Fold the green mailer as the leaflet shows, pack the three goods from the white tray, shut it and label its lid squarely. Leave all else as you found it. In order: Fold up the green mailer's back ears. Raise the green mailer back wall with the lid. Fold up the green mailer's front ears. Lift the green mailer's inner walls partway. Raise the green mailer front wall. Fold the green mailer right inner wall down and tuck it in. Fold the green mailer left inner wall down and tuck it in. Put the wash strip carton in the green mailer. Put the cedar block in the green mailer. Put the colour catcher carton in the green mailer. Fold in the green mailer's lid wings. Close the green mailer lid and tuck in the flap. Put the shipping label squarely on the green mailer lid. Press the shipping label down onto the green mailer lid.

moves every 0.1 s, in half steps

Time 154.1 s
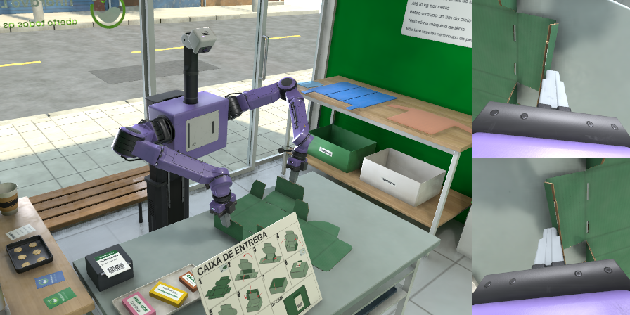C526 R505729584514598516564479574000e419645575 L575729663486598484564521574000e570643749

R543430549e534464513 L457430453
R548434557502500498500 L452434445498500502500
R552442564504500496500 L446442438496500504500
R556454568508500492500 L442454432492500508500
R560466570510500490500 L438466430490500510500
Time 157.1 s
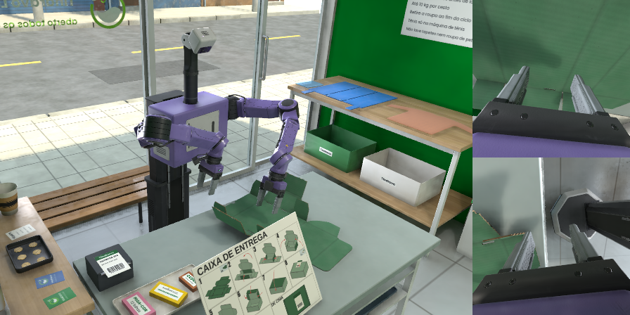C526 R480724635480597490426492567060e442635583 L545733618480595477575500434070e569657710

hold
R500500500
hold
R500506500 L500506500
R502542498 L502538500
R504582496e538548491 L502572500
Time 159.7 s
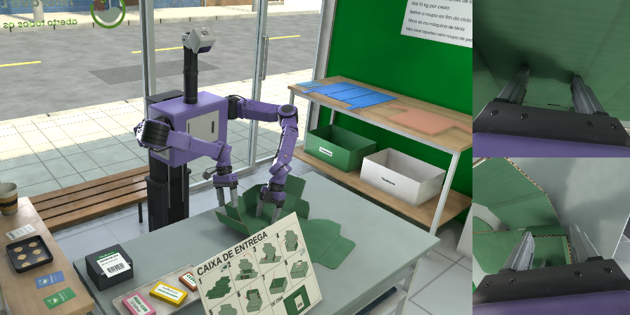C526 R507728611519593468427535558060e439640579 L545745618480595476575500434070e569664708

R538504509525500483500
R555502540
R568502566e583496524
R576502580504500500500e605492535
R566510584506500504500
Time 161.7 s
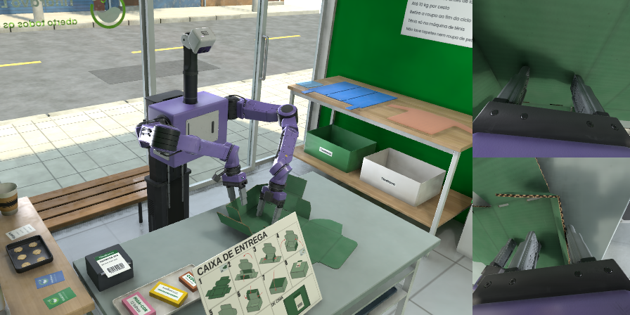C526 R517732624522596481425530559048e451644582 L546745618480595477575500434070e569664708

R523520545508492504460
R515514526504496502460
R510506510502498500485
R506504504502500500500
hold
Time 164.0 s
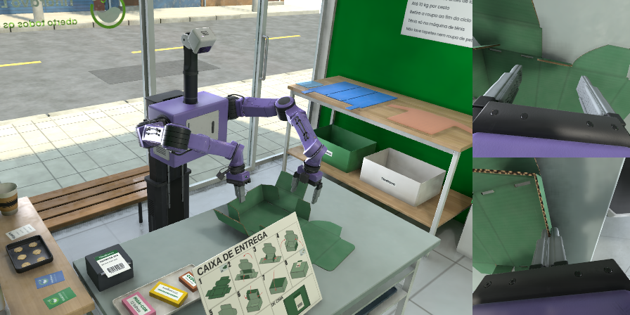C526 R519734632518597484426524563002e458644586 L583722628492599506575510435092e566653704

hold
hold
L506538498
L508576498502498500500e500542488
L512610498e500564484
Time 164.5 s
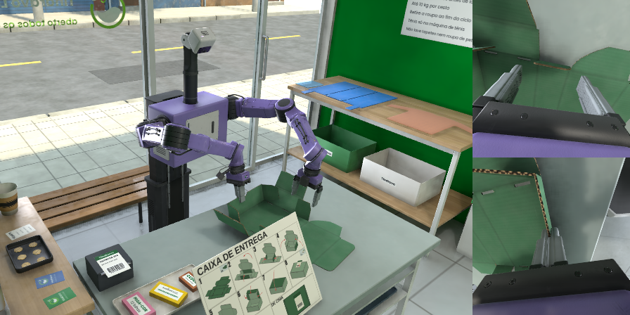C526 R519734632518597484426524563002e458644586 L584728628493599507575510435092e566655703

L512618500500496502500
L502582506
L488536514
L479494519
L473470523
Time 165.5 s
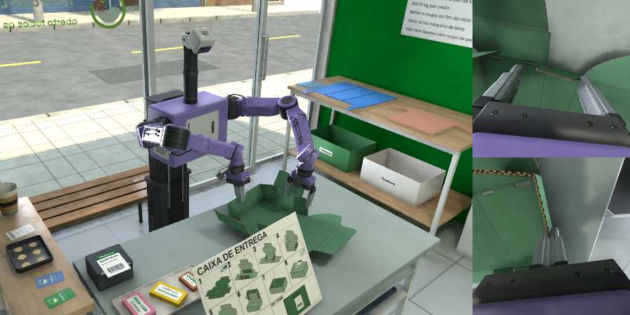C526 R519734633518597486425523561002e457644585 L578730635493600505576509436093e569654711

L447462542e509468544
L441470548
L436480550
L436494554
L438504552504500502500
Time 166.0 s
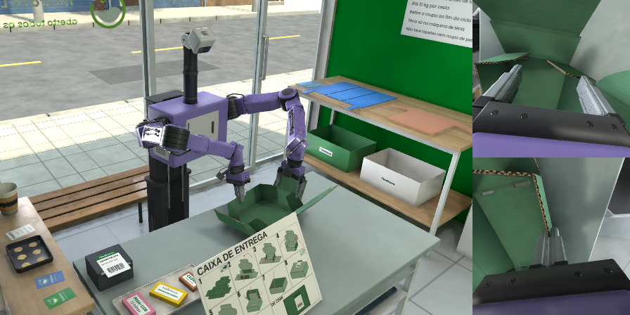C526 R519734633518597485425523561002e457644585 L568724643494600505576508436093e571648720

L455516543496500494500
L469524527490500488500e507498536
L484522512490500488500
L492520502494500494494
hold
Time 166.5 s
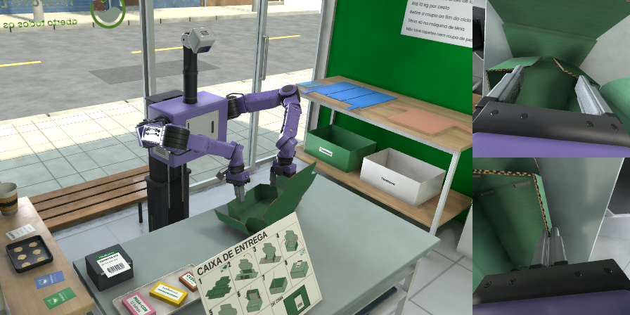C526 R519734633518597485425523562002e457644585 L562726647501600500577499436087e571646726

L500514496
hold
hold
hold
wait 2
R500512498504508504537
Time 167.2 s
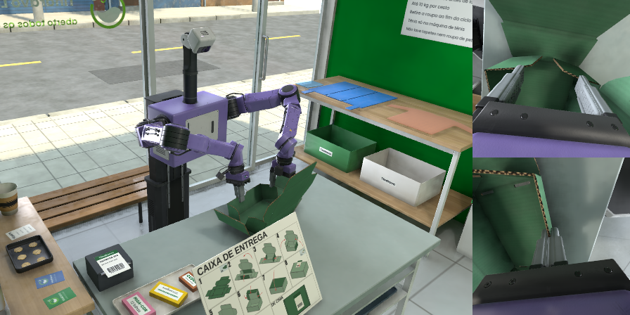C526 R519734633518597485425523562008e458644585 L562726647501600499577499436087e571646726

hold
hold
hold
L502514500
R502500498500500500500
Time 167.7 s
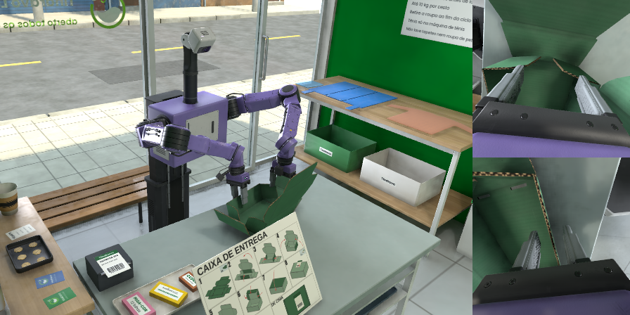C526 R518735633516598486426521564039e458645585 L562726647501600500577499436087e571646726

R498472498e486488498
R488420500e464458497
R480394497504516500500e450442499
R476404487510546498500e446440500
R475438475514574498500e450452499
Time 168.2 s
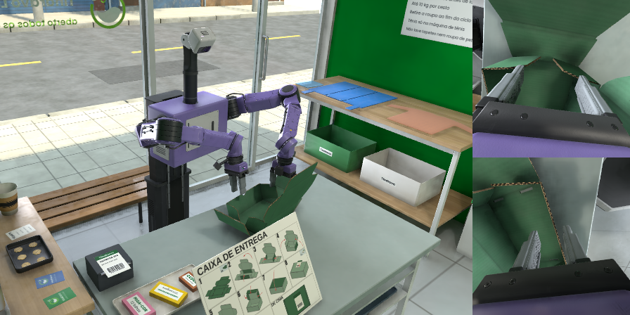C526 R516722632516598487434520572039e452638585 L562726647501600500577499436087e571646726

R475466465518592497500e450466497
R473482457520600497500e448474492
R473488455522602497500e444478490
R471490453522604497500e442482490
R471490453522604497500e440484490
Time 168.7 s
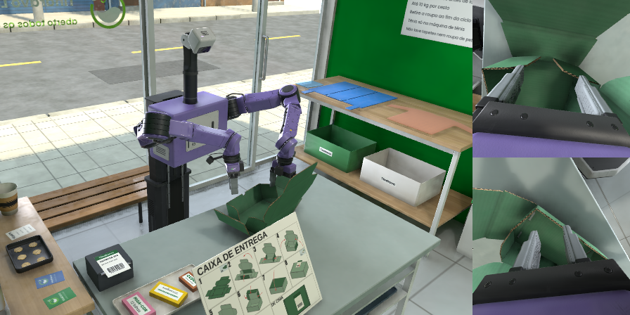C526 R510718625511599491492509599039e442633584 L562726647501600500577499436087e571646726

R471490453522604497500e438486492
R471490453522604497500e436488492
R473490453522604497500e436490494
R471490451522604497500e434492496
R473492451522604497500e434494496
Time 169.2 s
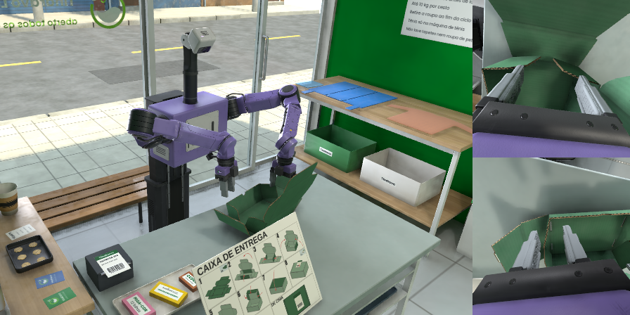C526 R504716616511599499556495583039e430631582 L562726647501600500577499436087e571646726

R473492451522604497500e432496498
R475492451520602497500e436498500
R477492451520602497500e438500502
R480494445522586495460
R482496437522558491500
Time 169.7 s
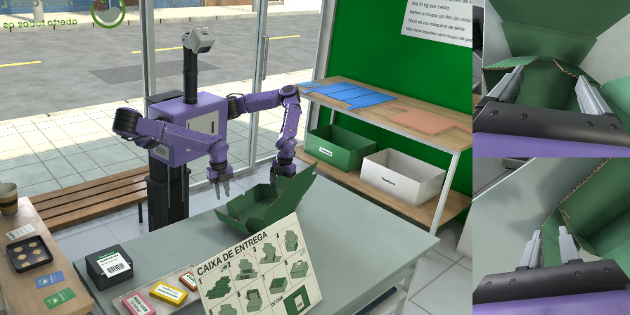C526 R500714607515599505594484532012e418631582 L562726647501600500577499436087e571646726

R486498422523514483500
R493500408521468477500
R499504394517434468500
R501506386515414464500
R511512384513414464500
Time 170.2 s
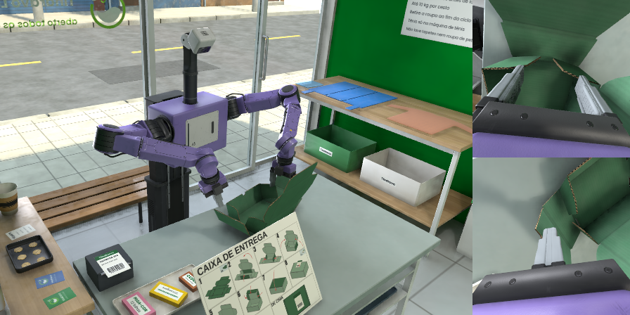C526 R498714589527593523579465550000e402645578 L562726647501600500577499436087e571646726

R527522387511424468500
R535524407509442476500
R530520439504464484500
hold
hold
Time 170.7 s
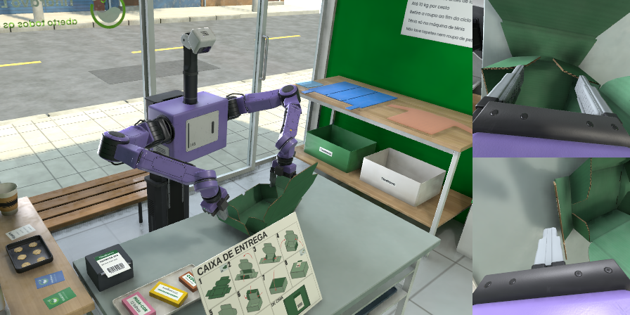C526 R502717576530588536555453569000e407650576 L562726647501600500577499436087e571646726

hold
hold
hold
R512528508e512512494
R521554519502500502500
R529578527
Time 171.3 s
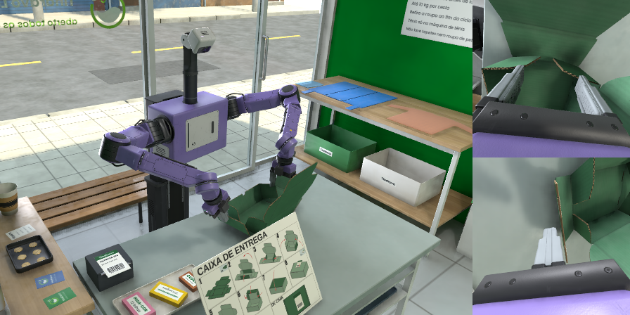C526 R504721577530588537555453569000e408651575 L562726647501600500577499436087e571646726

R535580531
R537552537504500498500
R541514545508500494500
R543482549512500490500
R544466551512500490518
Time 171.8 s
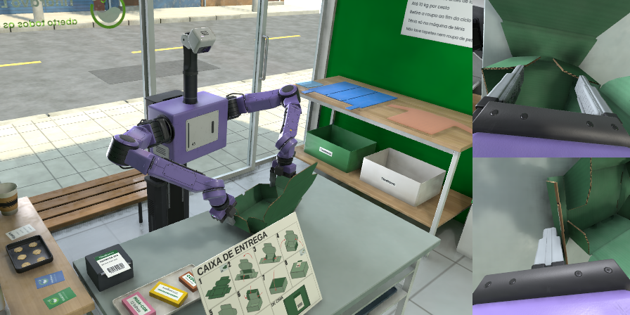C526 R510727585532586540554449567000e415653574 L562726647501600500577499436087e571646726

R541470547512500490500
R537480543510500492536
R533496537510500492500e516512496
R531506535510500492540
R529516531510500492539
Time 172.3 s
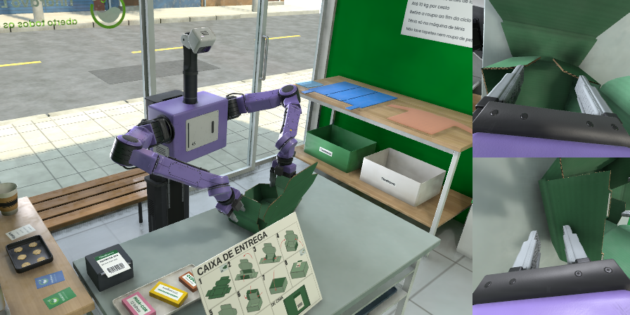C526 R517724593536581546551442564051e418653573 L562726647501600500577499436087e571646726

R525520527508500494526 L502514500502500502500
R519524523508500494500 L502516498500498500500
R518524517 L500518496496496496488
R514518514 L500520494494494494500
R514510514500500500500 L498520494494496494490
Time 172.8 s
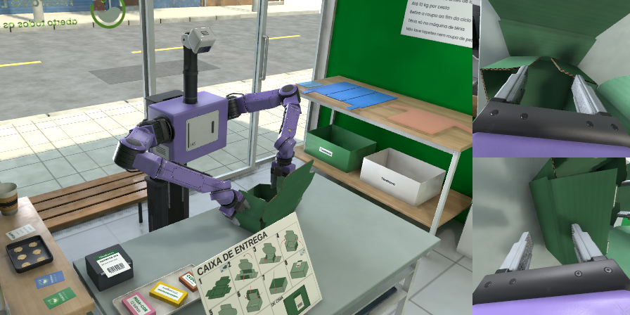C526 R520728597539578549549437561066e420655573 L562727646504600498578496437065e571645726

R514504514496500504500 L498522494492498492500
R514502514 L498522494492500492489
R512502510496500504500 L498524496490500488500
L500524496488500488500
L498524498490500490500
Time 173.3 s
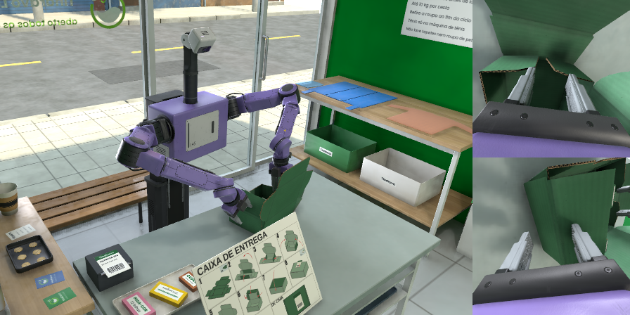C526 R522727599538579548550439562066e423654573 L562728645512599491577485438052e571645727

hold
L496522502498500500492
hold
hold
hold
R514506512488500512488
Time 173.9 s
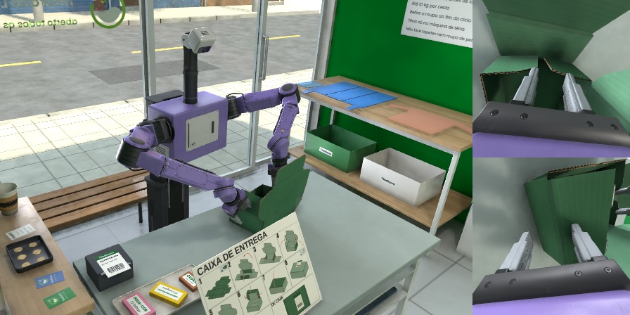C526 R522727599538579548550439562066e423654573 L562729645514598489577482438043e571644727

R521506525475500521474
R525508529463500529500
R521512525459500533495e591428535
R516512516459500533500
R510512512459500533500
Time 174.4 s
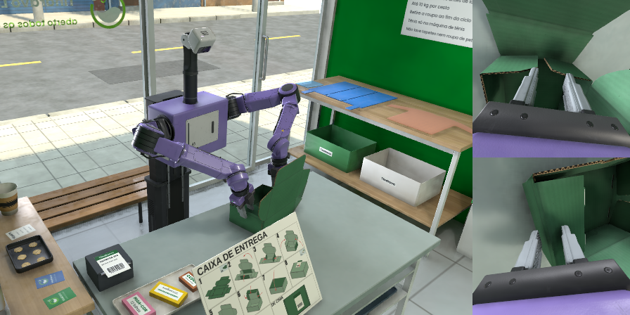C526 R525728603523593529558463573035e436643577 L562729645514598489577482438043e571644727

R506514506457500533500
R502516500457500533500
R500520496459500531500 L498518502504498504500
R500524494465500529491 L496520502504498506497
R500522494475500521500 L492522502506498508500
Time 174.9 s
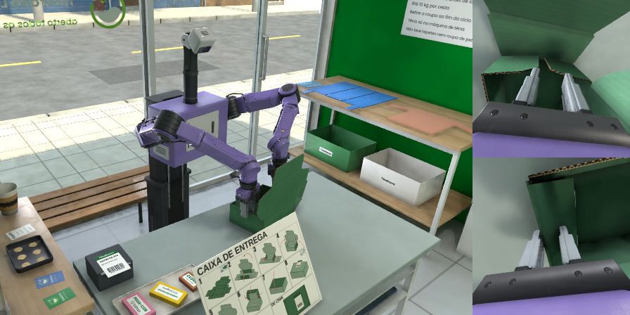C526 R525731604504600505562494578027e452633588 L562729645514599490577483439039e571644727

R498518494 L492520500506500510496
R498514494
R498510494e502506498
R498508494e498508494
hold
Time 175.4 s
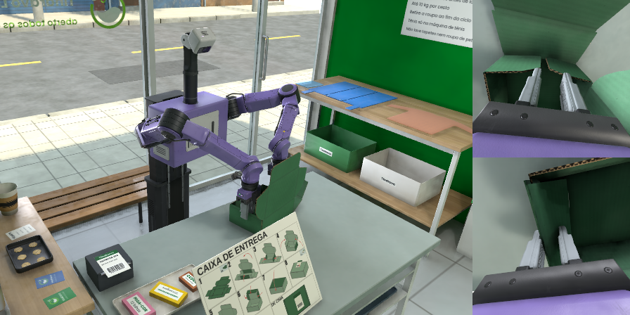C526 R525733603500600500562500578027e456633590 L561729645511599492577487438034e571645726

hold
hold
hold
R500512498
R500520498
R500530496
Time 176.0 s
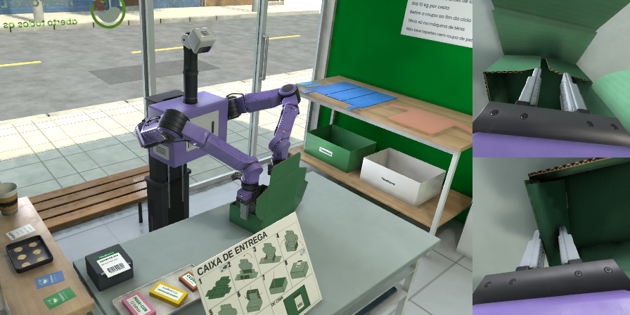C526 R525734603500600501563500578027e456633590 L561729645511599492578487438034e571645726

R498534494500500500494
R498540494
R498540494500500500500
R496534492
R494526490500500502478
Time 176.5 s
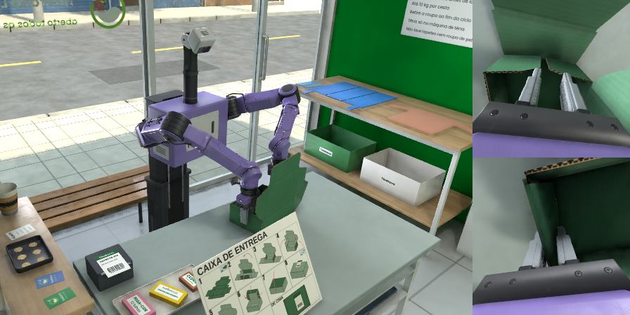C526 R525739603500600501562499578022e457636589 L561729645511599492577487438034e571645726

hold
hold
hold
R500512492488500492497
R502512490479500479500e500474516
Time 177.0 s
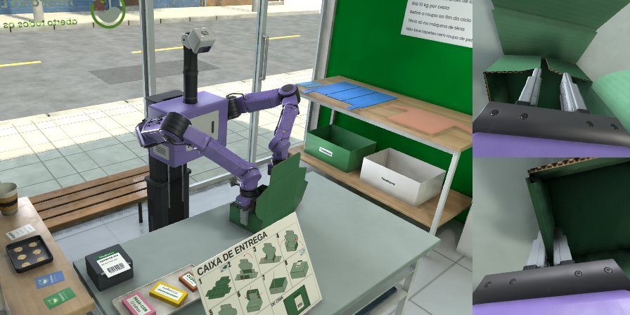C526 R524740602501600500562500578014e457636589 L561729645511599492577487438034e571645726

R504512490471500469500
R504512490467500465509
R504512490467498463500
R502510490467498463509e528444569
R502508490467498465500e534454571
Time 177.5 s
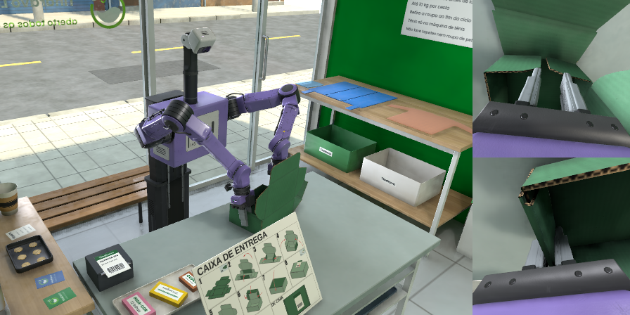C526 R526741600522595480562502578016e459626597 L561729645510599492578487438035e571645726

R500508492467498467500 L500518500
R498516492473498477500
R496524492480498487500
R496528492488498498500
R494530492490500504509
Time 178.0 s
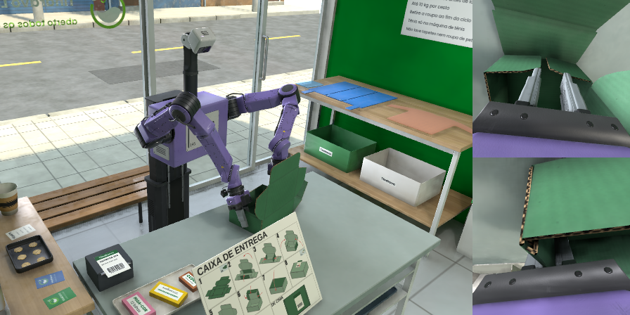C526 R526742600535587466562505578016e464623605 L561729645510599492577487438035e571645726

R494532492
R494532490492498502500
R496530492492498500500
R496526492492498500509
hold
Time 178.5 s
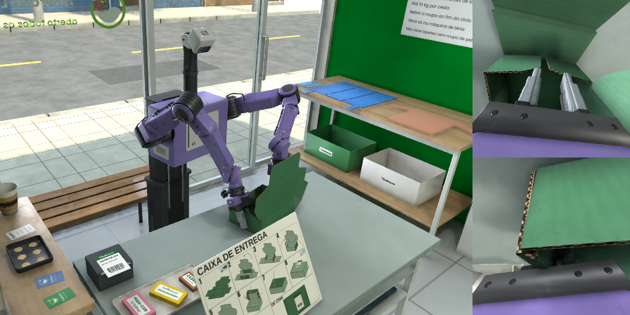C526 R525743599532588464562509578018e466623607 L561729645510599491577487438034e571645726

R496524492494498498510
R496524490492498498504
R496522490490498498506
R496522490488498500500
R496522490
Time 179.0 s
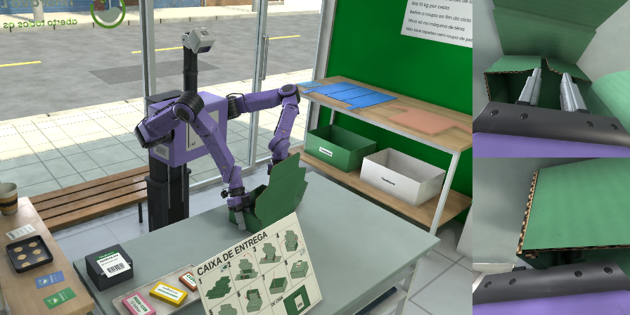C526 R525743599530588463562511578034e467623608 L561729645511599491577486438034e571645726

R496522490488498500500
R496520490
hold
hold
R502512496500500492500
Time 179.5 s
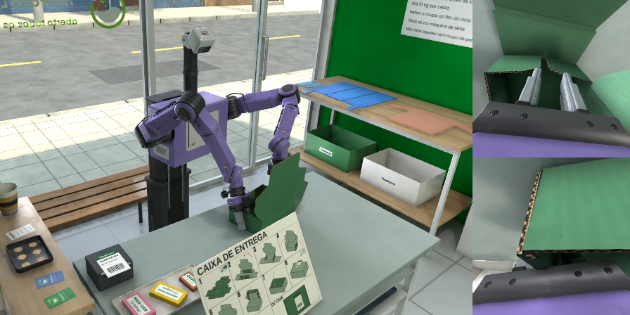C526 R525743599529588461561514578034e468623609 L561729645511599491577486438034e571645726

R504502500508500488500
R508492504516500484500
R510484506519500483500
R510484504514500484500
hold
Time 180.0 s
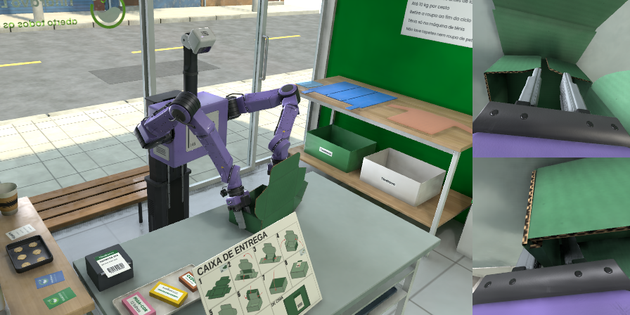C526 R525742600534589469562503578034e463623604 L561729645511599492577487438034e571645726

R506494502
hold
hold
hold
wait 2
R504504498
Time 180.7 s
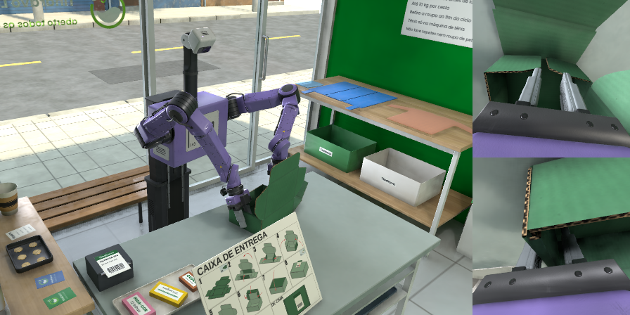C526 R526741600537588470562500578034e461622603 L561729645511599492577487438034e571645726

hold
hold
R504504498
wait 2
R502502498
hold
R502502498500500500466 L500502500
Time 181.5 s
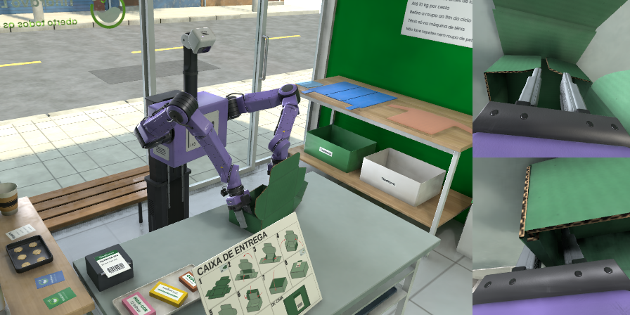C526 R526741600537588470562500578034e462623603 L561729645511599492577487438034e571645726

L500476502e498490508
L502458502502486504500e496482510
L502452504500460506500e492474508
L504460508500434508500e490470504
L506474510500414510500e488468500
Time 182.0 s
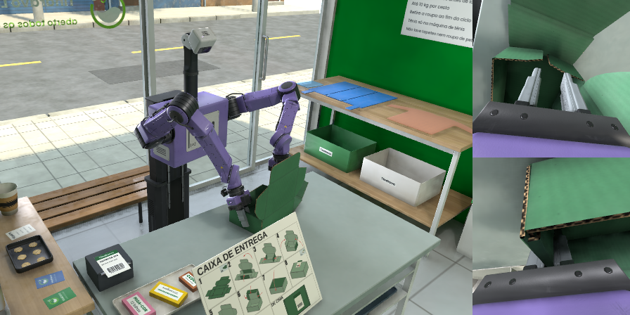C526 R526741600537588471562500578013e461623603 L561723646509599494589490455035e570642727

L506484510500404512500e486468498
L508486512500398512500e486468498
L506488512500398512500e486470500
L506488512500396512500e486472502
L506488512500398512500e486472504
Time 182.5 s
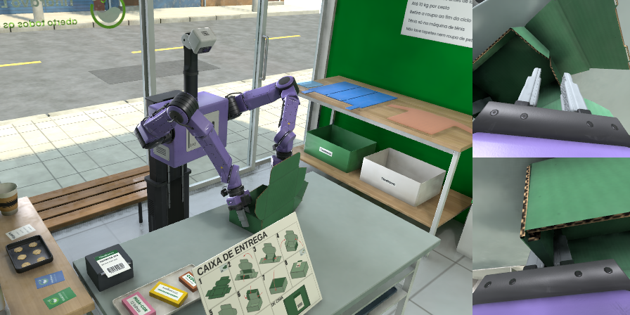C526 R526741600537588471562500578013e462623603 L562720648504600498598497518035e567636727

L506488512500398512500e486472506
L508488512500398512500e486472508
L508488512500396512500e486472510
L508490512500396512500e486472510
L506490512500396512500e486472512
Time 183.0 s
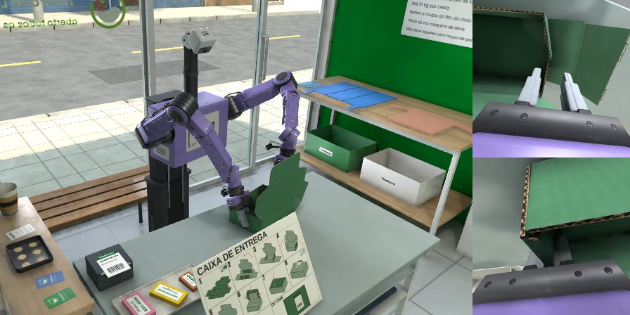C526 R526741600537588471562500578013e461623603 L564718650497600498566504575035e565631729

L508490512500398512500
L506492512500398512500
L508492512498398512500
L508492514498398512500e482472515
L510492514498402512465e481474519
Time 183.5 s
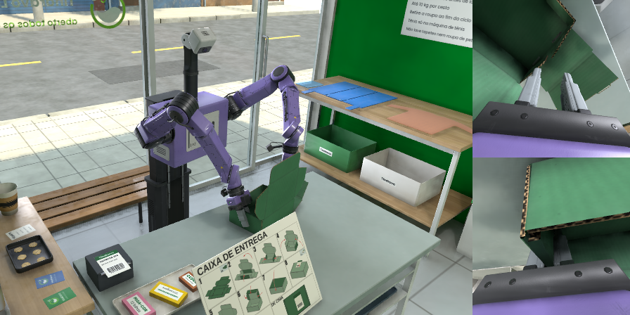C526 R526741600537588471562500578013e462623603 L565716653493599493505507600035e561625731

L510492516498408512500e485478524
L519492527492442510500
L531492543484494506500
R500502500500500502500 L542494557474544501500
L552498570468578497500
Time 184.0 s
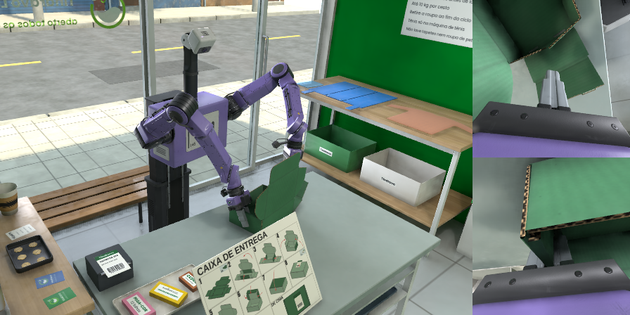C526 R526741600537588471562500578013e461623603 L570715659489598483486515598000e561624741

L556502574466592495500e532598635
L558504574464596495500
R500504500 L556514570462594495500
L550528564454590497500
L540534551458574499500
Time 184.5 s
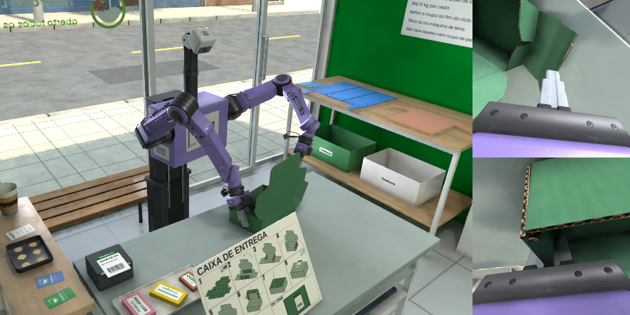C526 R526741600537588470562500578013e462623603 L580717672477592468543539582000e566643764

L527528535470548501500
L513516518484526500500
hold
hold
hold
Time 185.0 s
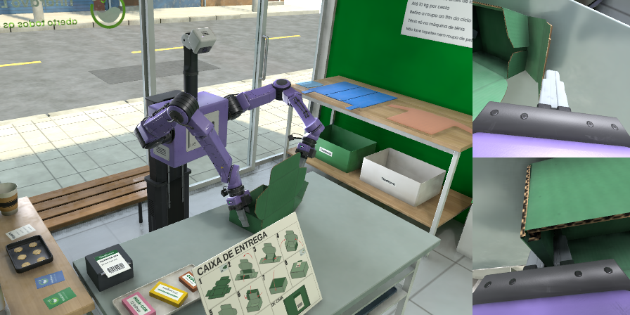C526 R526741600537588470562500578013e462623603 L582720675471588463555547569000e566651770

hold
L494530490
L489558480
L481582471
L477586467498500502500
L467550457494500504500e517510466
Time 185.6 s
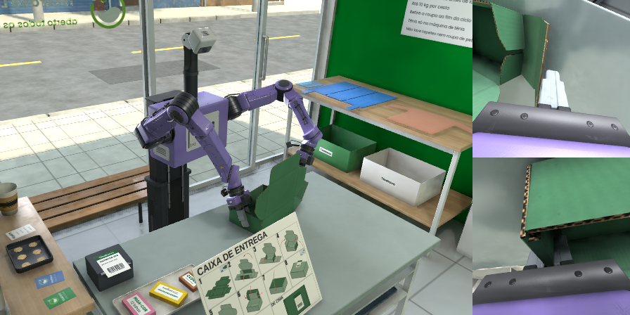C526 R526741600537588470562500578013e462623603 L580729672471589464555547569000e568651766

L458506447490500508500e513508472
L452468441488500508500e507496480
L454450441488500510518
L458456447488500508500
L461466451490500508523
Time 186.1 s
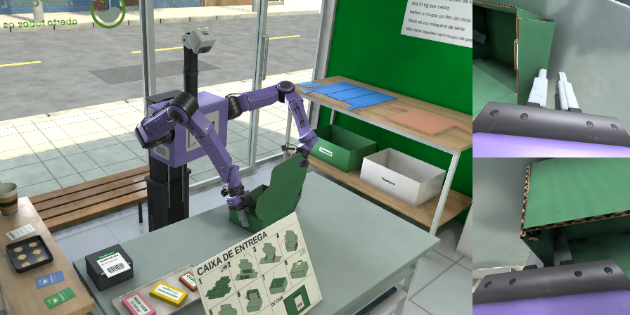C526 R526741600537588470562500578013e462623603 L572727662467584458553554566018e570651761

L465482455490500508500
L467496457490500508516
L471508461490500508500
L473518465492500508514
L477522471492500506500
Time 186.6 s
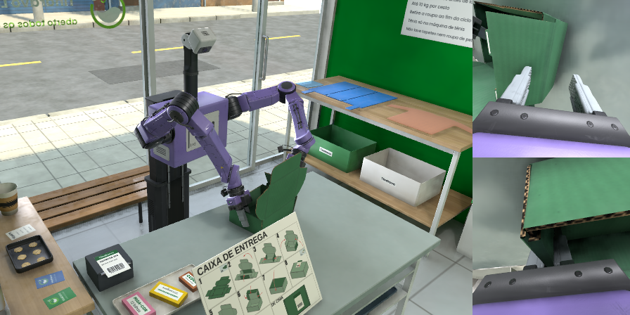C526 R526741600537588470562500578013e462623603 L566725655463580453550560562066e571650757

L483522479494500506500
L488518486
hold
hold
hold
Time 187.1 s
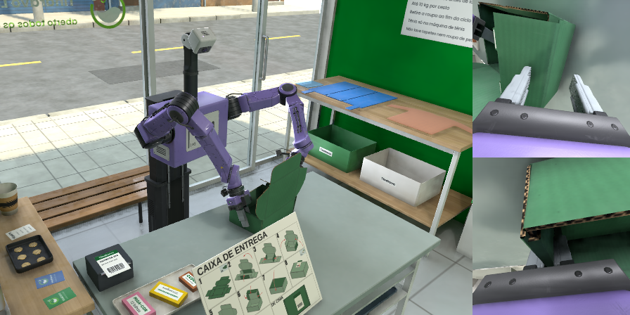C526 R526741600537588470562500578013e462623603 L564728652460577450548563560066e572652755

hold
L496504496502500498500
L492502492504500496500
L488502488506500496500
L486502484508500494488
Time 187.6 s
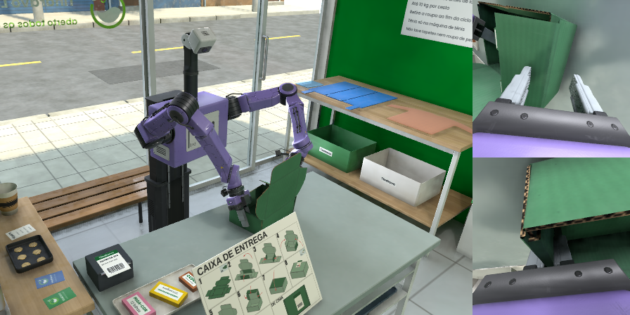C526 R526741600537588470562500578013e462623603 L563728651461578451549563561066e572651754

L479502473518500487500
L473506467529500479485e495440416
L475508467537502471500
L479508475541500469495
L486508484541500467500
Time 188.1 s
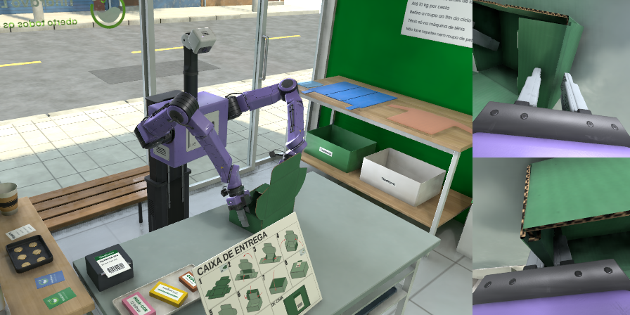C526 R526741600537588470562500578013e462623603 L559728645471589464555546570036e571641740

L492508492541500465500
L498512496541500465500
L500514498543500465500e451448394
L502520500541500469500e451462400
L504524502535500471500e457476409
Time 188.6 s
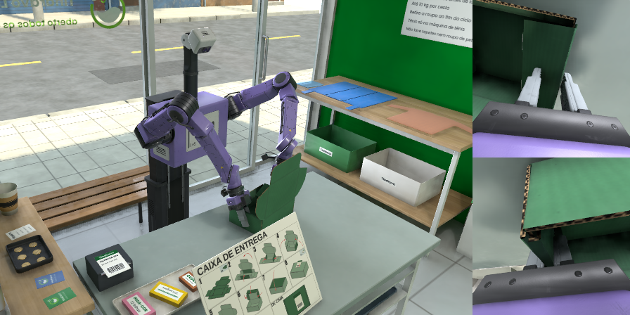C526 R526741600537588470562500578013e462623603 L557730645491599489561514578035e562629721

L506532504525500479500
L506536506514500486492
L508538508
L508540508504500498492
L506542506502500500500
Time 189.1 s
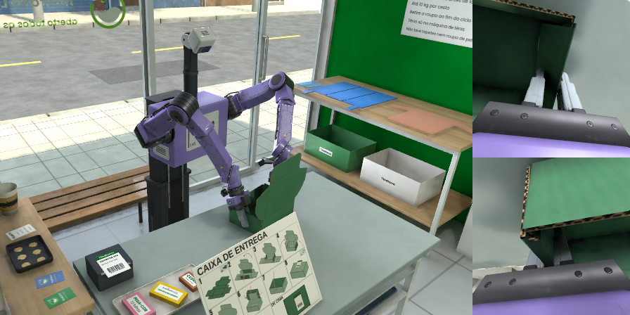C526 R526741600537588470562501578013e462623603 L559735646500600499562500578025e559628712

L504548504502500500497
L506540504
L506532506
L506522504500500500490
L506512504502500500477
